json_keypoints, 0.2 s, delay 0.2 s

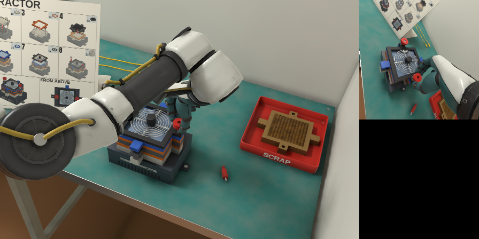R 452 -524 146, 0 0 -100, 71 70 0, 25, tips 15 27 124, 23 69 125, 6 67 125, -10 40 66, -21 39 60. Base. Camera -126 -735 733, 68 25 -69, 39 -92 6
{"arm": {"points": [452.2, -524.0, 265.6, 435.9, -540.0, 145.6, 468.2, -507.9, 145.6], "thumb": [15.5, 27.4, 124.5], "index": [23.3, 68.8, 125.1], "middle": [6.5, 66.9, 124.8], "ring": [-9.8, 40.2, 66.1], "little": [-21.3, 39.3, 59.7]}, "base": [0.0, 0.0, 0.000]}

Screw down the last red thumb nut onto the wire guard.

{"arm": {"points": [450.6, -523.4, 265.7, 438.1, -525.9, 145.7, 462.8, -521.7, 145.7], "thumb": [17.2, 47.2, 118.1], "index": [22.2, 58.4, 122.6], "middle": [5.7, 55.3, 120.9], "ring": [-9.8, 40.2, 61.0], "little": [-20.4, 39.4, 56.4]}, "base": [0.0, 0.0, 0.001]}
